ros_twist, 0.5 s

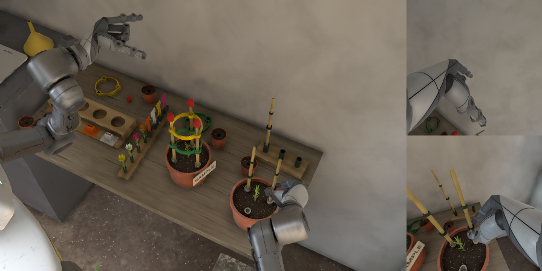R 700 -242 936, 11 67 -73, 98 -20 -3, 7, tips 16 35 134, 17 67 136, 7 48 70, -11 45 62. L 597 159 1331, 78 -60 -18, -62 -78 -5, 73, tips 9 10 133, 17 -112 134, 7 -47 80, -11 -44 71. Base. Camera 92 -529 2041, 44 41 -80, 69 -73 0

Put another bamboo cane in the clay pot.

right_twist: {linear: {x: 0.000, y: 0.000, z: 0.000}, angular: {x: 0.00, y: 0.00, z: 0.00}}
right_gripper: {position: 0.014}
right_thumb: {thumb_x: -0.002, thumb_y: -0.013, thumb_z: 0.000}
right_index: {index_x: 0.000, index_y: 0.015, index_z: -0.001}
right_middle: {middle_x: 0.000, middle_y: -0.002, middle_z: 0.002}
right_ring: {ring_x: 0.000, ring_y: 0.000, ring_z: 0.002}
left_twist: {linear: {x: 0.000, y: 0.000, z: 0.000}, angular: {x: 0.00, y: 0.00, z: 0.00}}
left_gripper: {position: 0.074}
left_thumb: {thumb_x: 0.000, thumb_y: 0.000, thumb_z: 0.000}
left_index: {index_x: 0.000, index_y: 0.000, index_z: 0.000}
left_middle: {middle_x: 0.000, middle_y: 0.000, middle_z: 0.000}
left_ring: {ring_x: 0.000, ring_y: 0.000, ring_z: 0.000}
cmd_vel: {linear: {x: 0.000, y: 0.000}, angular: {z: 0.000}}
